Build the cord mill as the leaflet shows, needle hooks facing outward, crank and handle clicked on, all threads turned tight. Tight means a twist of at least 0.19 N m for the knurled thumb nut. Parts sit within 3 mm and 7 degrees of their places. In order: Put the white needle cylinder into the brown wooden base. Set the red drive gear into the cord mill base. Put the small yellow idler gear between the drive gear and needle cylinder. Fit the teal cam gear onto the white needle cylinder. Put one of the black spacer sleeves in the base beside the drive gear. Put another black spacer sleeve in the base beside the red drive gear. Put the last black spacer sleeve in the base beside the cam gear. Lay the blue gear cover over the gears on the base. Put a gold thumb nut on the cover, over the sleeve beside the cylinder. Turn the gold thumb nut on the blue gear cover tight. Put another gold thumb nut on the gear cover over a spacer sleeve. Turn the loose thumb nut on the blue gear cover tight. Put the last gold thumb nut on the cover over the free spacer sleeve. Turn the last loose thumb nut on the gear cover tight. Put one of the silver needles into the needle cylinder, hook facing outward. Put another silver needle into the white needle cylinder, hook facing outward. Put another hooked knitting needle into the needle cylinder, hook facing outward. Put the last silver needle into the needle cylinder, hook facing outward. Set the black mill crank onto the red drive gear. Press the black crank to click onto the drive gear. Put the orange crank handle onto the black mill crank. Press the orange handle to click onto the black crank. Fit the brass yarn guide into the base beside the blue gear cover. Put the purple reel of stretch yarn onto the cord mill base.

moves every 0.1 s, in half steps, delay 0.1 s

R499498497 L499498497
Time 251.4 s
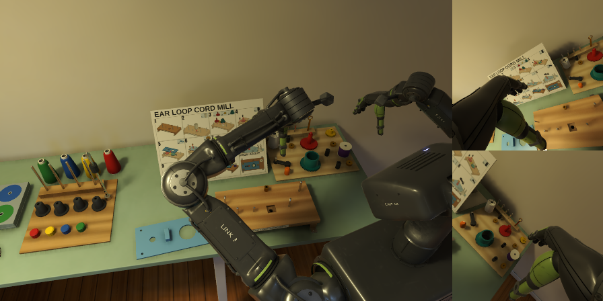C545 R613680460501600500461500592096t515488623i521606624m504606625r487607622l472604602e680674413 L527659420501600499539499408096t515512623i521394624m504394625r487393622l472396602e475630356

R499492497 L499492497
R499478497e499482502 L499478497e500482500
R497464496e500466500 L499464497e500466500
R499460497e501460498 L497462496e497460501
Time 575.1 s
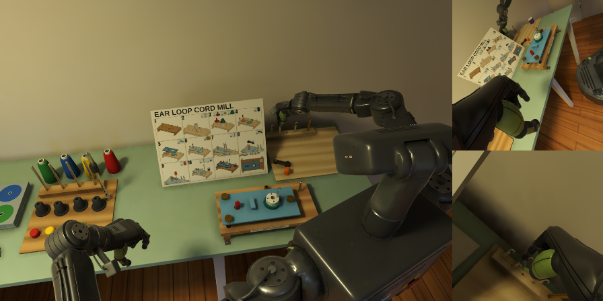C545 R551727516498600507471493595000t515539624i517552625m506545563r490541557l478541552e617654445 L436692351501600500440500420025t515481625i515426625m507456574r490460566l479461560e452653269

R504418499e508456497
R502400498
R502390498
R503392492498498500500
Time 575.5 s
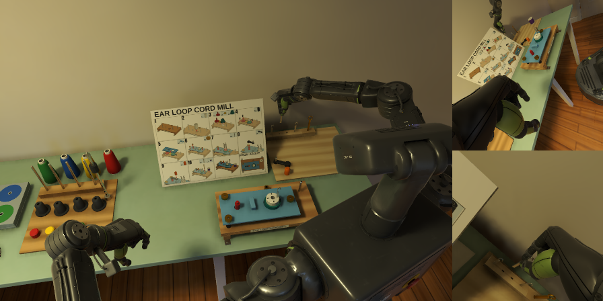C545 R551710516498600507471493595000t515539624i517552625m506545563r490542556l478542551e619646445 L436692351501600500440500420025t515481625i515426625m507456574r490460566l479461560e452653269

R498402471498490498500e518454488
R493418447498480498500e528454486
R489448422499472496500
R485478403499464496500
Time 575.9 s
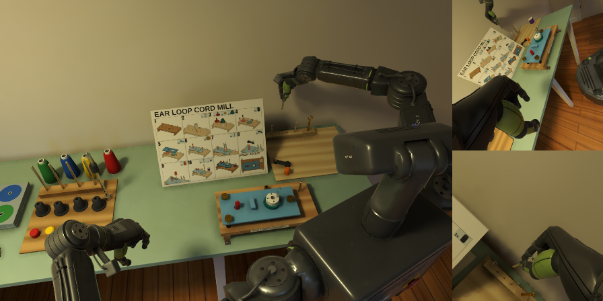C545 R550690510498600506463494593000t515539624i517552625m506545563r490542556l478542551e624636442 L435692351501600500440500420025t515481625i515426625m507456574r490460566l479461560e452653269

R484494395499460496500
R485500393497460495500
R483500393497460495500e525492491
R483500393497458495500e521490491
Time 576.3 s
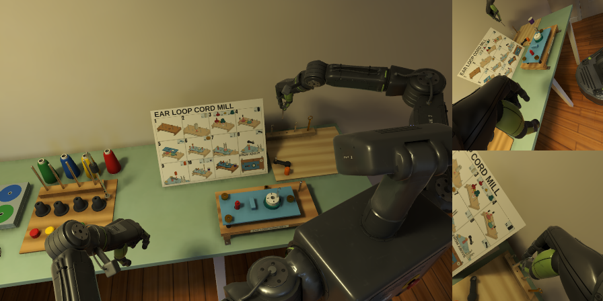C545 R546687489500600505439496579000t515539624i517552625m506545563r490542556l478542551e633634440 L436692351501600500439500420025t515481625i515426625m507456574r490460566l479461560e452653269

R483500393497444495500e517498494
R484500397495430493500
R490500416495418493500
R491500436495408495500e498548514
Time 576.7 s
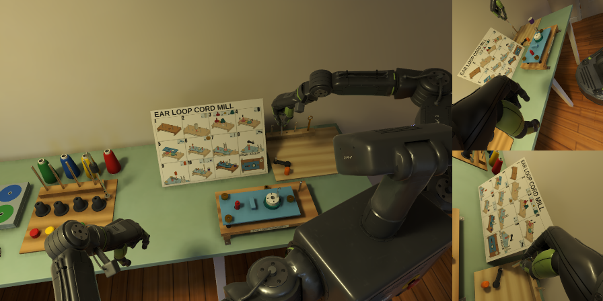C545 R542687466503600504413501549000t515539624i517552625m506545563r490542556l478542551e637633438 L435692351501600500440500420025t515481625i515426625m507456574r490460566l479461560e452653269

R493500449492402497500
R493500453492396497500t503511496r500501499
R493500451494394497500
R491500448494394497500e427520518
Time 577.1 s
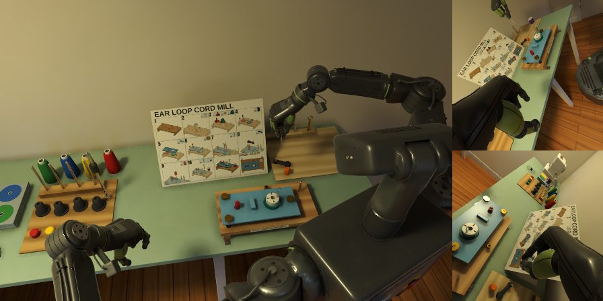C545 R540687453505600503402505479000t515539624i517552625m506545563r490542556l478542551e633642442 L436692351501600500440500420025t515481625i515426625m507456574r490460566l479461560e452653269

R493500449492394497500e415512514
R493498451492394497500e408512509
R493500451494396497500e407512503
R493500449494396497500e400498496
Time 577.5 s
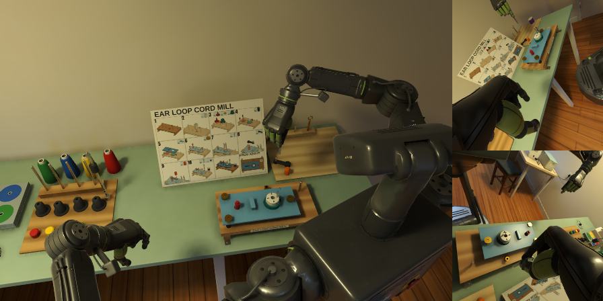C545 R538687442505600502447504416000t515539624i517552625m506545563r490543556l478542551e617646445 L435692351501600500440500420025t515481625i515426625m507456574r490460566l479461560e452653269

R495500449494396497500e405492489
R495498449492394497500e405496483
R493498449492396497500e409480475
R493498451494396499500e418458468
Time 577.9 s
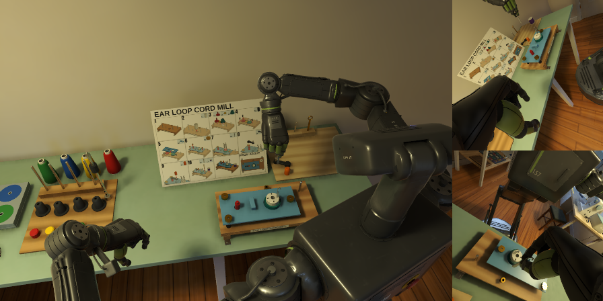C545 R536687431506600501522499402000t515539624i517552625m506545563r490543556l478542551e597645443 L435692351501600500440500420025t515481625i515426625m507456574r490460566l479461560e452653269

R495498451494396499500e425428455
R495500449492394499500e429420446
R495508449492396499500e437438447
R495520451492398499500e447468458
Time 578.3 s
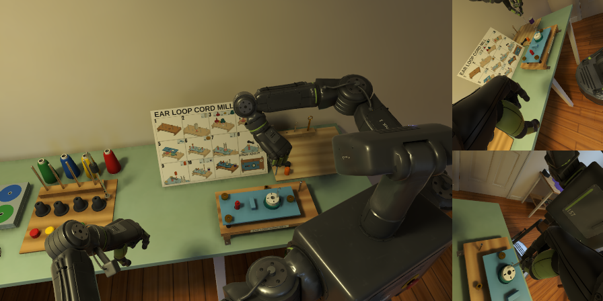C545 R534687421507600500584494447000t515539624i517552625m506545563r490543556l478542551e581632434 L435692351501600500440500420025t515481625i515426625m507456574r490460566l479461560e452653269

R497548465494424499500e459506478
R499576480496456499500e470542498
R501578492498480500500e481554507
R502558498e487548508
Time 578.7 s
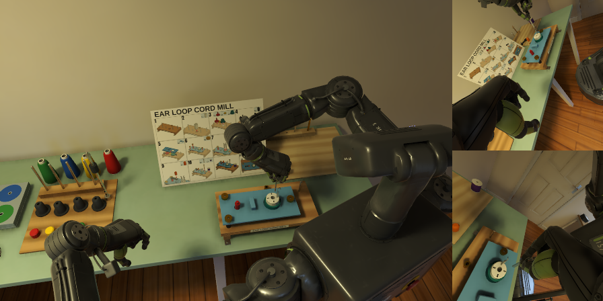C545 R533697413508600500600492500000t515539624i517552625m506545563r490543556l478542551e572632429 L436692351501600500440500420025t515481625i515426625m507456574r490460566l479461560e452653270

R502530498e497532508
hold
hold
hold
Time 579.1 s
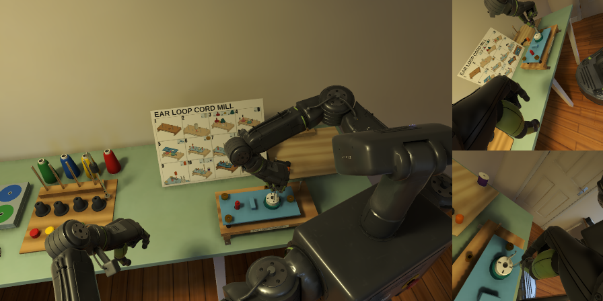C545 R533706413508600500600492503000t515539624i517552625m506545563r490543556l478542551e571639431 L436692351501600500440500420025t515481625i515426625m507456574r490460566l479461560e452653269

R500504500502496500500
R498510502504492499500e488516496
hold
hold
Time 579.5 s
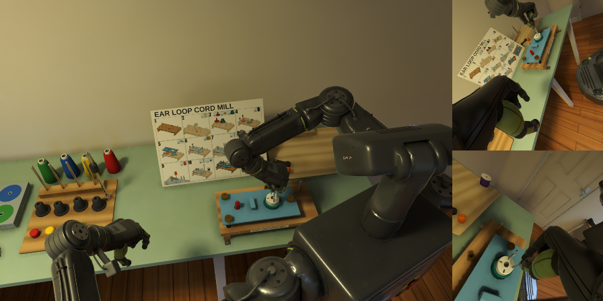C545 R533707413508600502599492506000t515539624i517552625m506545563r490543556l478542551e570640430 L436692351501600500440500420025t515481625i515426625m507456574r490460566l479461560e452653269

hold
R504502499
R504504499500500498500e498518502
R504504499e496520501
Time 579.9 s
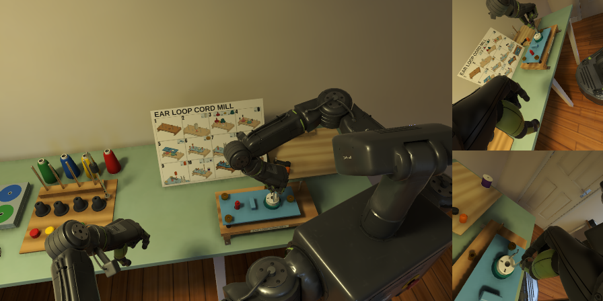C545 R533707413509600502599491507000t515539624i517552625m506545563r490543556l478542551e570641430 L436692351501600500440500420025t515481625i515426625m507456574r490460566l479461560e452653269

R504504499
R504502499
R506504497
R505504497
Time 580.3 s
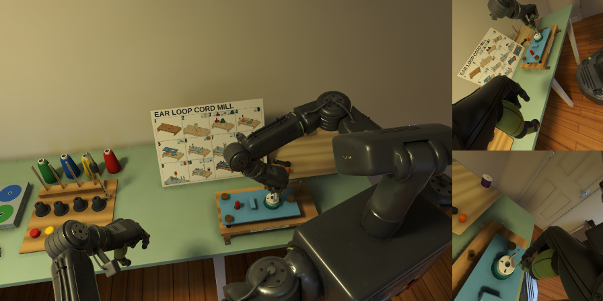C545 R533709413510600502599490507000t515539624i517552625m506545563r490543556l478542551e570644431 L435692351501600500440500420025t515481625i515426625m507456574r490460566l479461560e452653269

hold
R502502500
R502502500
hold
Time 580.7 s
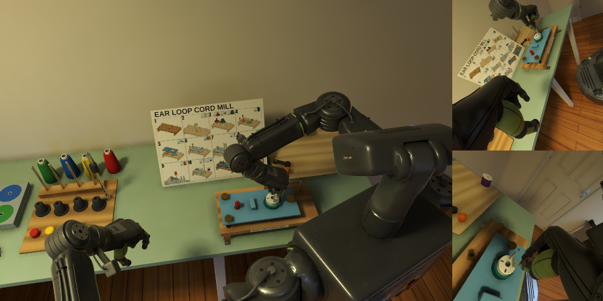C545 R533710412510600502599490507000t515539624i517552625m506545563r490543556l478542551e570644431 L435692351501600500440500420025t515481625i515426625m507456574r490460566l479461560e452653269

hold
R502512498e498522502
R502526498e494534501
R504532501e496534501
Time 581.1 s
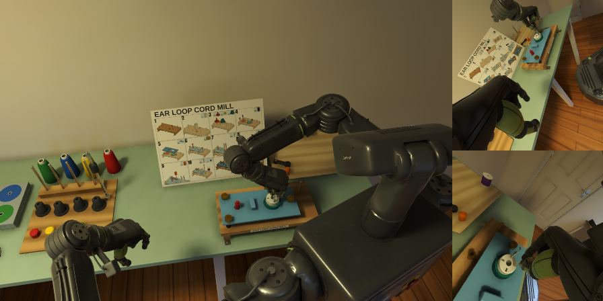C545 R533712412510600502599490507000t515539624i517552625m506545563r490543556l478542551e570646431 L436692351501600500440500420025t515481625i515426625m507456574r490460566l479461560e452653269

R504528501502498500500e496524499
R502516500e498518500
R502504498e500508500
Re500504500
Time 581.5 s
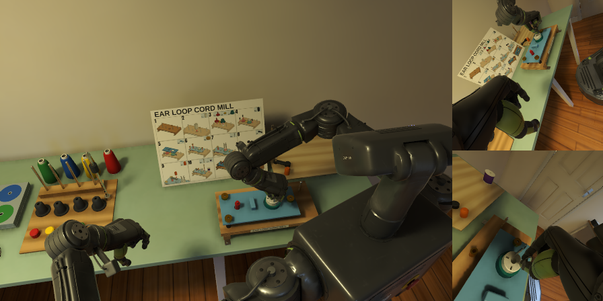C545 R533716412510599503599490508000t515539624i517552625m506545563r490543556l478542551e569652432 L435692351501600500440500420025t515481625i515426625m507456574r490460566l479461560e452653269

hold
hold
hold
hold
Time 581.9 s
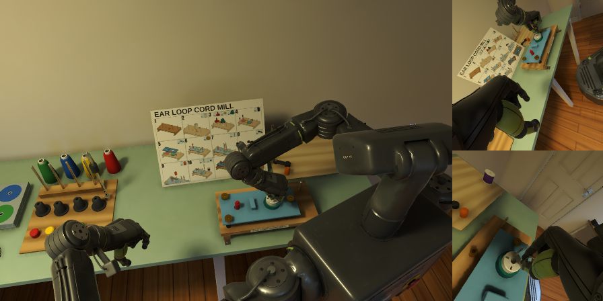C545 R533716412510599503599490508000t515539624i517552625m506545563r490543556l478542551e569652432 L436692351501600500440500420025t515481625i515426625m507456574r490460566l479461560e452652269

Rt502508498i501491497
Rt501503499i501497499
Rt500499500i500501500
Rt500497500i500503500
Rt500495500i499505500
Rt500493500i498509499m500498503r500498504l500499504
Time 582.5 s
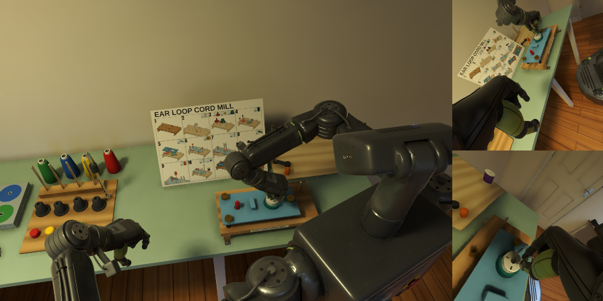C545 R533717412510599503599490508000t515538624i517554626m506545563r490543556l478542551e569652432 L436692351501600500440500420025t515481625i515426625m507456574r490460566l479461560e452652269

Rt500495500i499507500m500499503r500499503l500499503
Rt500498500m500499507r500498507l501498506
Rm500500504r500499504l500499503
Rl500500503
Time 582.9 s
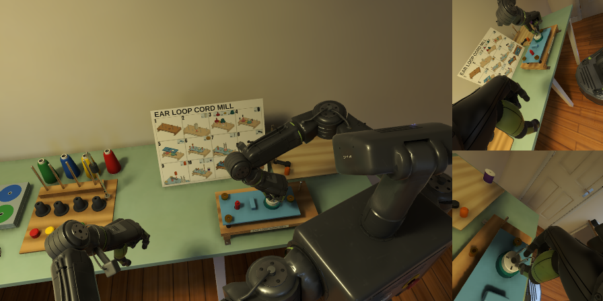C545 R533717412510599503599490508006t515532624i515561625m506544567r490541559l478540554e569652432 L435692351501600500440500420025t515481625i515426625m507456574r490460566l479461560e452652269

Rm500500502r500500502l500500502
Rm500500502r500500502
Rm500500502r500500502
R502496498m500500502r500500502l501500501
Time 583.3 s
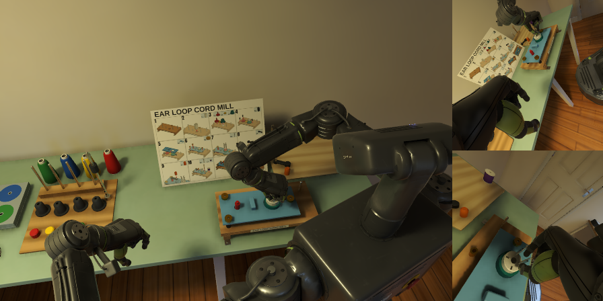C545 R533717412510599503599490508006t515532624i516562626m506543571r490540564l478540558e569652432 L435692351501600500440500420025t515481625i515426625m507456574r490459566l479461560e452652269

R502482498m500500502r500500502e500484498
R502466498m500500502e499468496
R502458498m500500502l500500501e499458494
R504456501500504500500e501458494
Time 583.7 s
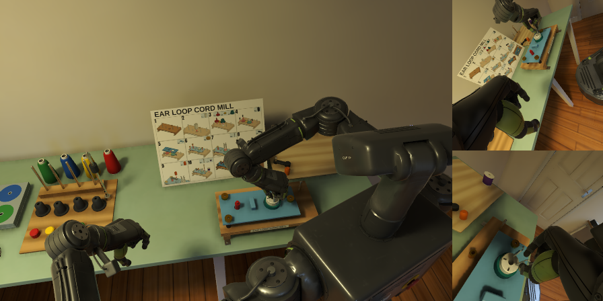C545 R533712412510599503599490508006t515532624i516562626m506543573r490540566l479540559e570649432 L436692351501600500439500420025t515481625i515426625m507456574r490460566l479461560e452653269

R508460513500520502500e510452497
R513468526501542504500t500499500e523458505
R518480543505570507500e542478520
R523490556505590509500e558498532
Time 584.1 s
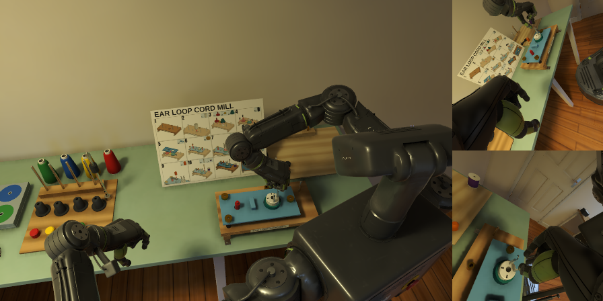C545 R534705416508600502599492486006t515532624i516562626m506543574r490540566l478539560e573639432 L435692351501600500439500420025t515481625i515426625m507456574r490460566l479461560e452653269

R525496564505598509500e571510538
R525500564505600509500e580510535
R526498560503602510500e586508532
R526498560501602510500e593508527
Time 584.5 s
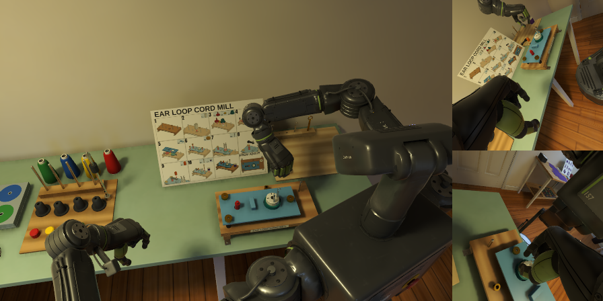C545 R539705430503600502563500422007t515531624i516562626m506543574r490540566l478539560e588640439 L436692351501600500439500420025t515481625i515426625m507456574r490460566l479461560e452653269

R526498562499600510500e596504520
R526500562499600510500e597504514
R526498562499600510500e600508508
R523498564497600510500e599506500
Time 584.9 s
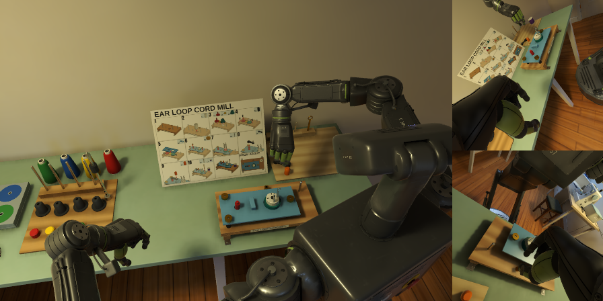C545 R544705443497600501492501400007t515531624i516562626m506543574r490540566l478539560e609641444 L436692351501600500440500420025t515481625i515426625m507456574r490460566l479461560e452653269

R518498571495602509500
R511498580493602509500
R504498587491600509500
R499500593491600509500
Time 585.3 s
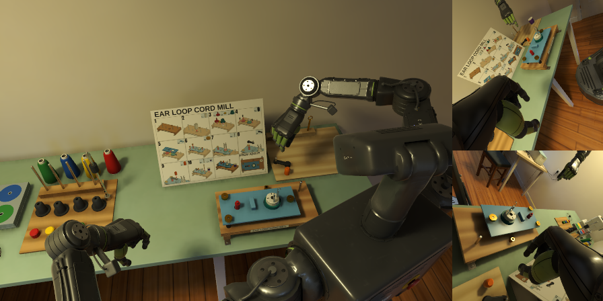C545 R546705459492600501425495434007t515531624i516562626m506543574r490540566l478539560e628643443 L436692351501600500440500420025t515481625i515426625m507456574r490460566l479461560e452653269

R499500597491600509500
R496498598489600509500
R496498598489600509500
R494500598487600508500
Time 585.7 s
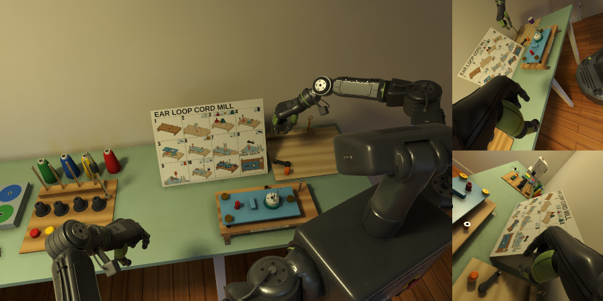C545 R545705481487599500401487504007t515531624i516562626m506543574r490540566l478539560e636644441 L436692351501600500439500420025t515481625i515426625m507456574r490460566l479461560e452653269

R493498596485598508500
R491500592485594508500e420426497
R493500580489580507500e408430493
R497502566491566505500e422464497
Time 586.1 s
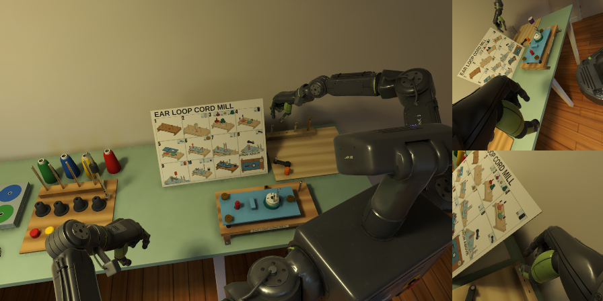C545 R544706501481598499429487569007t515531624i516562626m506543574r490540566l478539560e627634441 L436692351500600500440500420025t515481625i515426625m507456574r490460566l479461560e452653269

R498508558490558503500e437498503
R499530550490552503500e442520508
R498564540492542501500e446544513
R498582526496526499500e458558514
